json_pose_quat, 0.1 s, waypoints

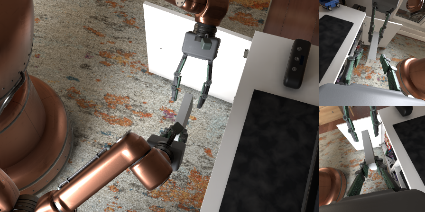R 709 5 588, 0 71 -70, 100 1 0, 24. L 709 110 615, 0 -77 -64, -100 0 0, 63. Camera 881 -548 1829, -17 44 -88, 95 32 -3
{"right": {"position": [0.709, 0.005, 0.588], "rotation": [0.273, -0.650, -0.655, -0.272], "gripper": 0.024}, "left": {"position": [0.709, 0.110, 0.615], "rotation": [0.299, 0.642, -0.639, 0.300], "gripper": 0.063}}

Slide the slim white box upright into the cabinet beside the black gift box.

{"right": {"position": [0.708, 0.006, 0.553], "rotation": [0.254, -0.684, -0.627, -0.274], "gripper": 0.019}, "left": {"position": [0.709, 0.146, 0.639], "rotation": [0.295, 0.645, -0.637, 0.301], "gripper": 0.066}}
